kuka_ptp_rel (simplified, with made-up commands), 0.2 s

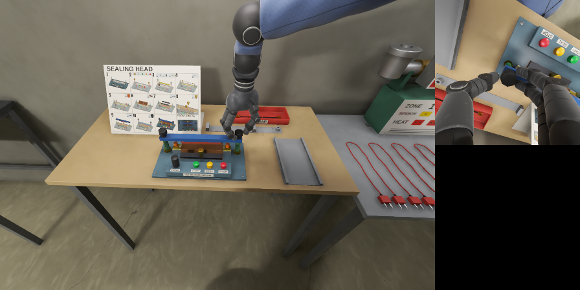R joints 125 30 -123 117 -65 21 67, 677 -130 121, -1 0 -100, -27 96 0, 32, tips 0 -28 177, 15 26 178, -15 27 178. Torso joints 602. Base. Head -4 43. Camera 139 -11 572, 72 -5 -69, -7 -100 0

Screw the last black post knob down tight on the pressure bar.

PTP_REL {A1 1.01, A2 -0.63, A3 -1.60, A4 0.21, A5 1.71, A6 -0.08, A7 -20.49}
GRIP(32.4)
SET_torso({t1 1.6})
